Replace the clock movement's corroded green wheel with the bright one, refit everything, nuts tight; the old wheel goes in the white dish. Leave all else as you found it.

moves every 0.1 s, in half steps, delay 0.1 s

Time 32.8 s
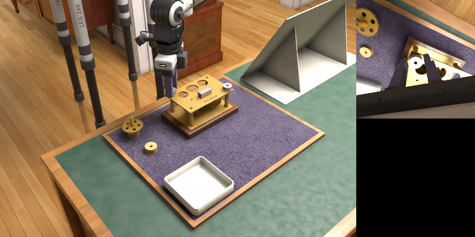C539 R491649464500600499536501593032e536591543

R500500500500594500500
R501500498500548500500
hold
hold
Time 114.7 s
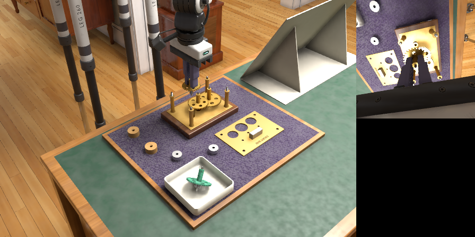C539 R505639458500600500437501578011e536588543

R500540500
R500558500
R500564500
R500554500
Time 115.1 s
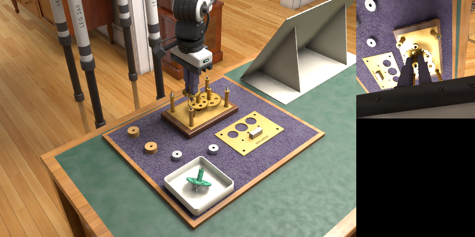C539 R505646458501600500437501577011e536591543

R500540500
R500528500
R500522500
R500514500
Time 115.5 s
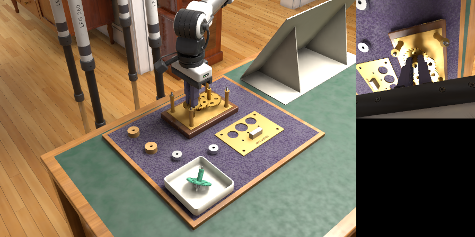C539 R505654458501600500437501577011e537596543

hold
hold
R500504500500502500519
hold
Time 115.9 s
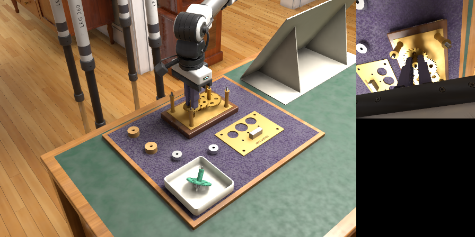C539 R505656458501600499437501578011e537596543

hold
R500502500
hold
hold
R500490500
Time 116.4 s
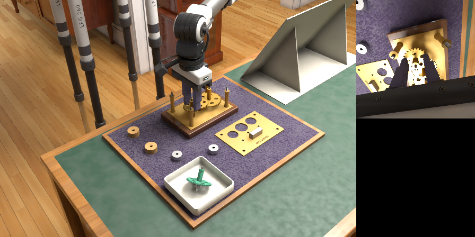C539 R505657458501600499437501578030e537597543

R500470500
R500444500
R502424501
R512426496
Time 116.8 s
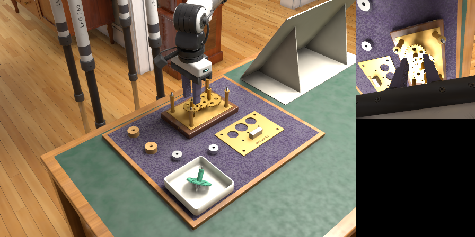C539 R505649458501600499437501578030e537594543

R528446489
R547480480
R564514473
R574538469
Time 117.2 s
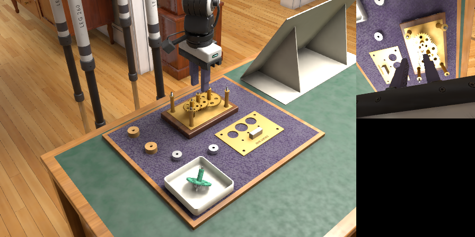C539 R512640455501600499437501578030e536588543

R580546467
R582548466
R585550464
R582550466
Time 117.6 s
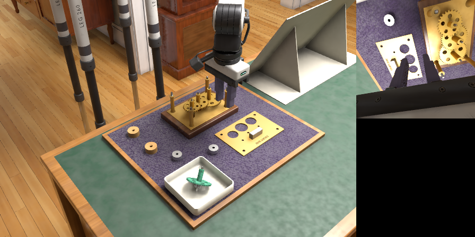C539 R529649449500600500437500578030e535593540

R580548465498500499500
R572542470
R556534477
R536520486
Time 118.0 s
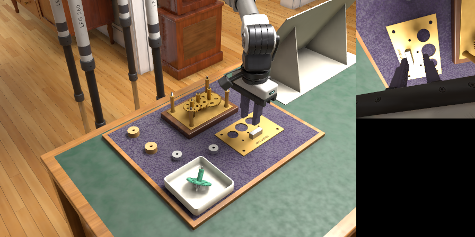C539 R545659443500600500437500578030e532598533

hold
R504502500
hold
hold
R501518498
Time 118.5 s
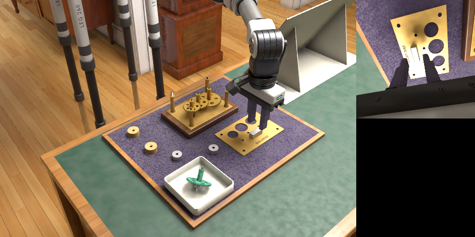C539 R548661441500600499437501578030e531599531

R501536498
R500544500
R500538500
R500524500
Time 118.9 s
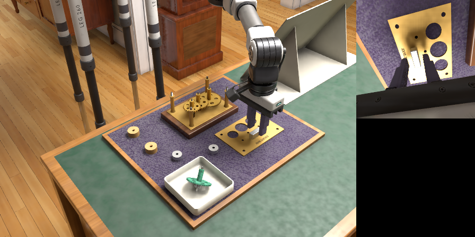C539 R548665441500600499437501578030e530602530

hold
hold
hold
R500500500500500500470
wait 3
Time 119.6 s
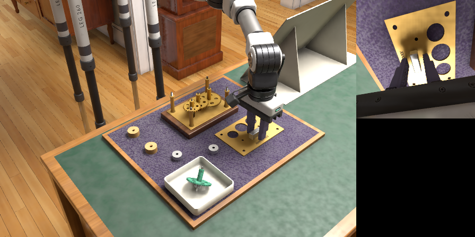C539 R548669441500600499437501578030e530604530

hold
hold
hold
hold
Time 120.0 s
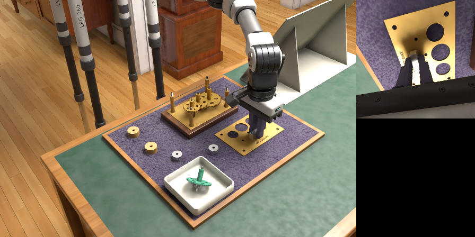C539 R548669441500600499437501578014e530604530

R500490500
R500470500
R500440500
R499414502
R491402507
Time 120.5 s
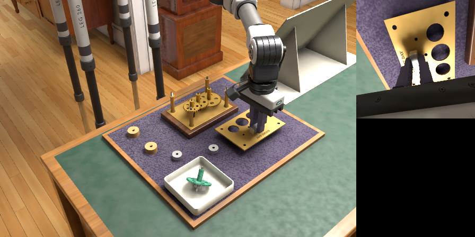C539 R548662441500600499437501578014e531601530

R477402515
R458418526e515466534
R437442540
R423470549
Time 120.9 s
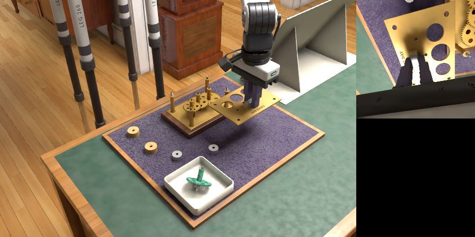C539 R542644445501600499437501578014e533592534

R417490553
R416502555
R416504555
R425504548
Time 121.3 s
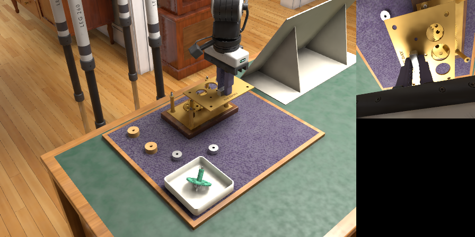C539 R525643456501600499437502578014e537590545

R443504536
R463502522
hold
hold
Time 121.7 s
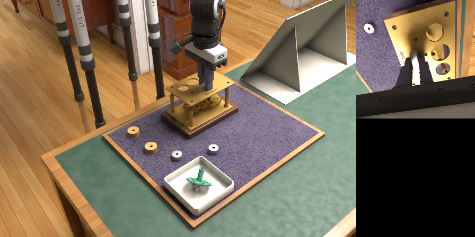C539 R515644462501600499437501578014e538590550

hold
R498508499
R497518501502500501500
R499522502
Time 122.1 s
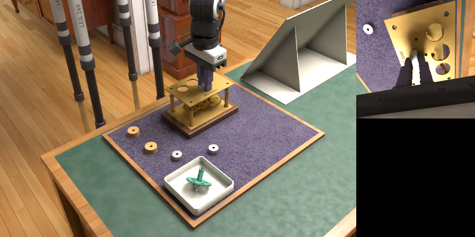C539 R514645462501600499437501578014e539591550

R500516500
R500514500
R500510500
R500506500499500502500
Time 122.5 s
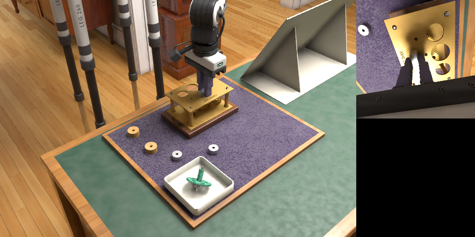C539 R514649462501600500437500578014e539593549

hold
hold
R500504500500500500522
hold
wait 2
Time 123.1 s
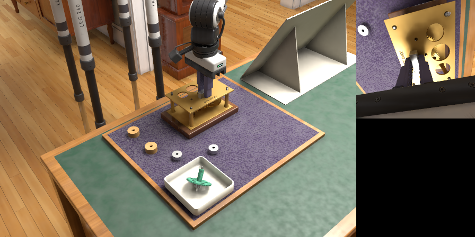C539 R514650462500600499437501578019e539593549

hold
hold
R495490507
R496468505
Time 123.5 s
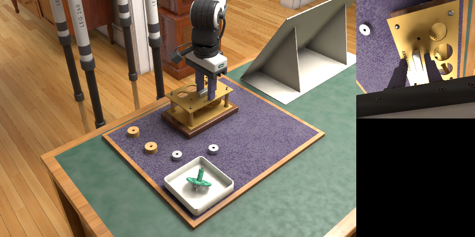C539 R515650462501600499437502578034e539593549

R495450496501486503500
R502450477502462501500
R505474459502436501500
R507504443500412500500e482504448
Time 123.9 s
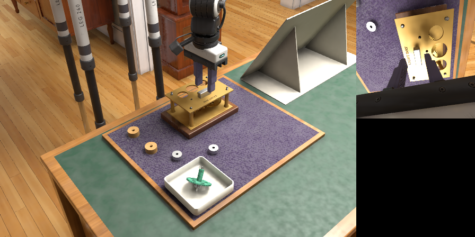C539 R514643461500600499432501573036e538589548

R508528435500398500500e479512444
R507542432500392500500e476518441
R508544430499392497500
R508544430499392497500
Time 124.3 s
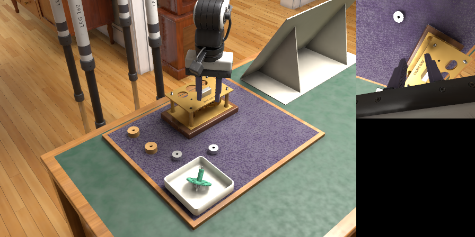C539 R516646447500600500400500509036e533591536

R508544430498392499500
R509548433498394499500
R507548443498412499500
R505546461498440499500
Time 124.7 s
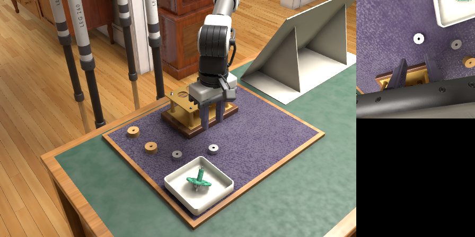C539 R518655433500600500423500437036e526595523

R504534480498468499500
R503516493
R503504499501498498500
hold
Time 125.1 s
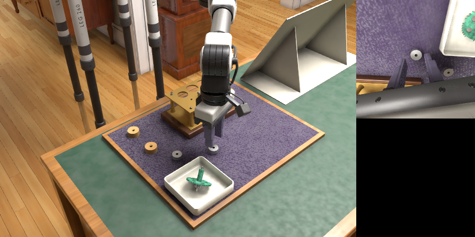C539 R519662428500600499444499417036e523598519

hold
R498516499
R498534499
R498544499
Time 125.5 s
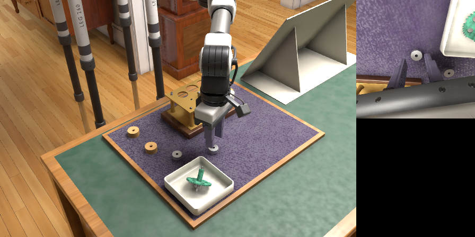C539 R519662428501600500444500417036e522599518

R498538499
R498522499
hold
R500502500
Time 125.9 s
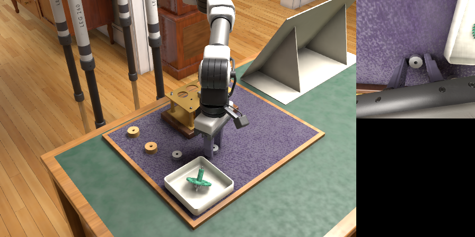C539 R518670428501600500444500417036e522602518

hold
R500500500498500499464
hold
hold
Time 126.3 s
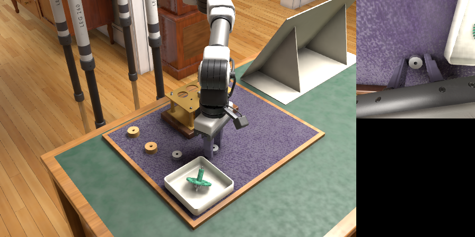C539 R518671428501600499444500417036e522602518

hold
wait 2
R500496500
R501476503500498500500
R502450507500494500500
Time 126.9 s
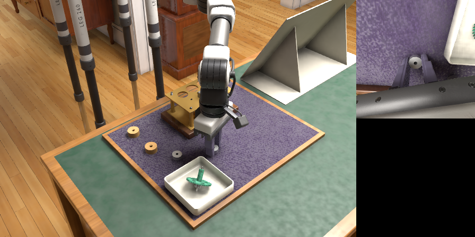C539 R518670428501600499444500417023e522602518

R508426523499476502500
R513414544501456503500
R521424568502430501500
R526442587502412501500
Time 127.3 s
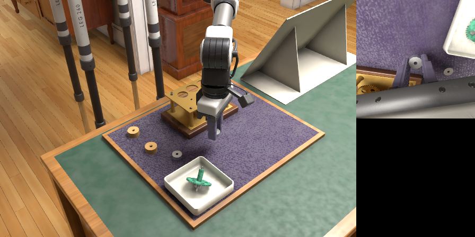C539 R520657432501600499458499409023e526595523

R529460602499398502500e550476597
R531470607499392502500e545482604
R530476604501394503500e536482600
R528476594501402503500e526478592
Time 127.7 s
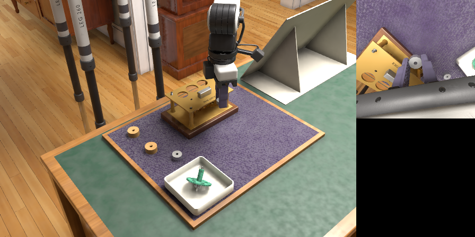C539 R525647452501600498525498403023e536589543

R522482575501422503500e517484571
R516488553502446501500e510490551
R508494529502470501500
hold
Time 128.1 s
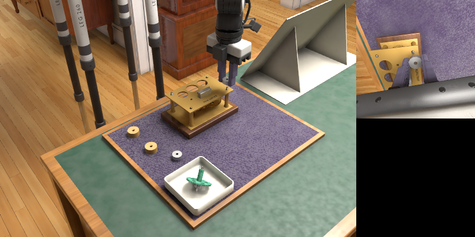C539 R530643468501600499573499432023e540586558

hold
hold
R499516497
R499532497
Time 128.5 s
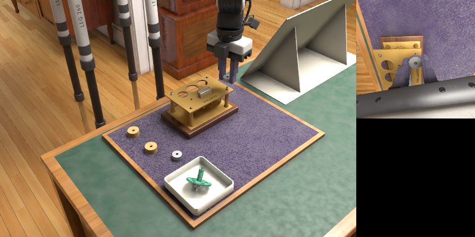C539 R530643469501600499577499436023e540585559

R499534497
R500526500
R500514500
hold
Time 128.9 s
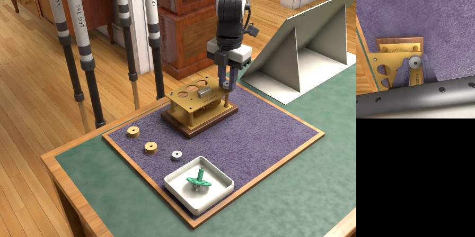C539 R530649469501600499577499436023e540588559

hold
R498506499500548500500
R498506499500594500500
R498506499500616500500
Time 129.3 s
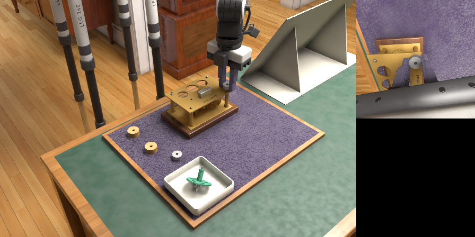C539 R530649469501600499569499428023e540588559

R498506499500616500500
R500506500500618500500
R500506500500618500500
R500506500500618500500
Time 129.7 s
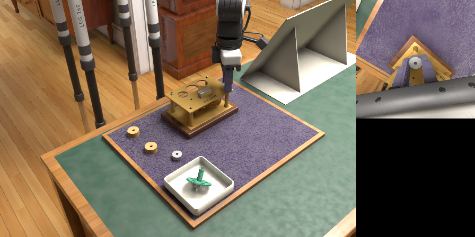C539 R530649469500600499505499400023e541590559

R500506500500618500500
R500506500500618500500
R500506500500618500500e501516498
R500506500500618500500
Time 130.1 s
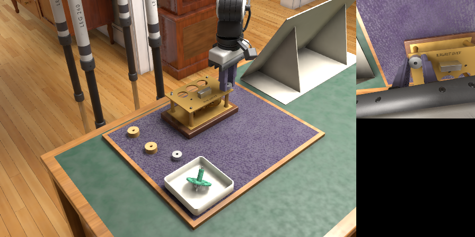C539 R530649469500600499422500437023e541591559

R500506500498618499500
R500506500498618499500
R500506500500618500500
R501506498500618500500
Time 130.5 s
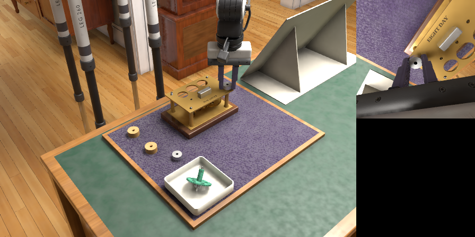C539 R530649469500600499401500515023e541593559

R499506497500618500500
R499506497500618500500
R499506497500618500500
R499506497498618499500
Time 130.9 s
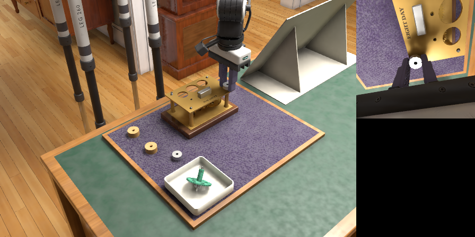C539 R531649469500600499445501583023e541593559

R499506497498618499500
R499506497498618499500
R499506497498618499500
R499506497498618499500
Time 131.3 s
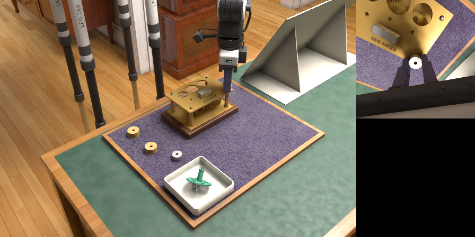C539 R531649469500600499514501599023e541594559

R498506499498618499500
R498506499498618499500
R498506499500612500500
R498506499500572500500
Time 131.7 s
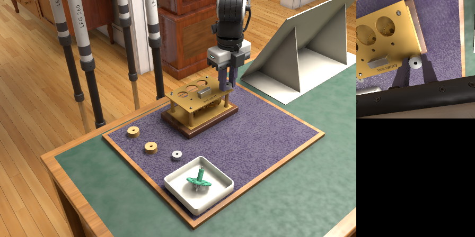C539 R530649469500600499588500547023e541594559

R498504499500530500500
hold
hold
R498506499500500500510
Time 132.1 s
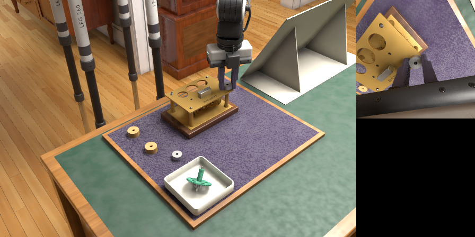C539 R530649469500600499599500517023e541594559

R498506499500500500509
hold
hold
hold
R500498500
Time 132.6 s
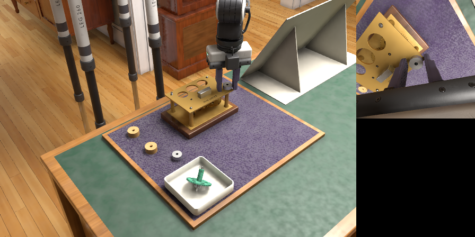C539 R530650468500600499599500517033e541595559

R500498500500492500500
R500498500500454500500e500504500
R500500500500410500500
R500500500500388500500
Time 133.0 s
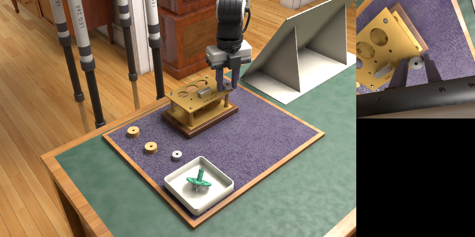C539 R530650469500600499593500537032e541595559

R500498500500382500500
R500500500500382500500e501500503
R500500500500382500500
R500500500499382502500
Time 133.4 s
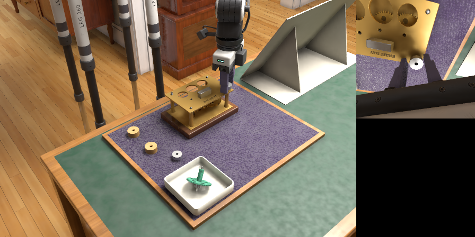C539 R530650469501600499544500590032e541594559

R500502500500382500500
R502498501500382500500
R500498500500382500500
R500500500499382502500
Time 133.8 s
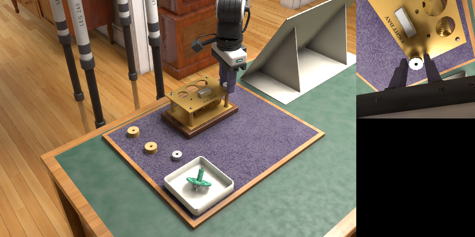C539 R530649469501600499452501588032e541594559

R500500500499382502500
R500500500500382500500e500502500
R500500500500382500500
R500500500500382500500
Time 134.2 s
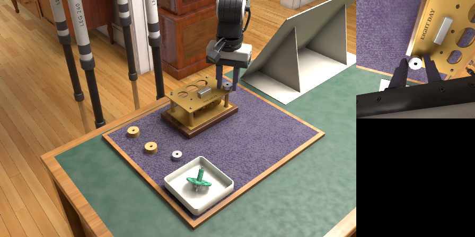C539 R530649469500600499403501523032e541593559

R500498500500382500500
R500498500500382500500
R500500500500382500500
R500500500500380500500
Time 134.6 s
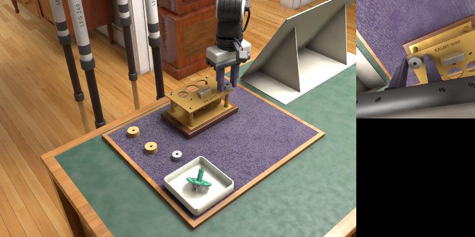C539 R530649469501600499418500442032e541592559

R500500500499382502500
R500498500499382502500
R502500501500382500500e499498497
R500500500502382501500
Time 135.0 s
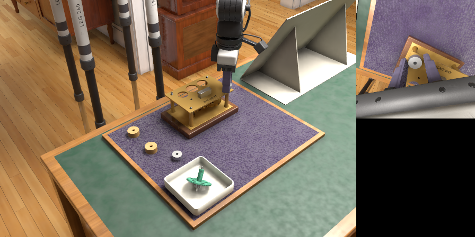C539 R530649469500600499489499401032e541590559

R500500500500382500500
R500498500500382500500
R499498502500390500500
R500500500500428500500
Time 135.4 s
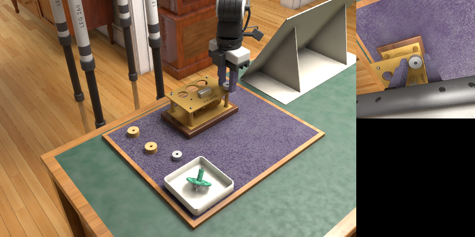C539 R530649469501600499567499426032e540588559

hold
hold
R500500500500500500500
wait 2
R500500500500500500468
hold
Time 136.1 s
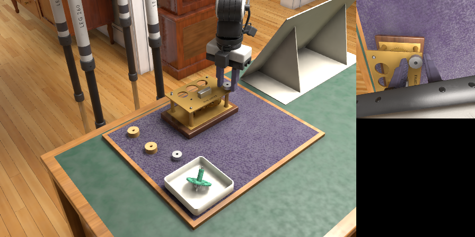C539 R530649469501600499582499442032e540587559

hold
hold
hold
hold
R500500500500508500500
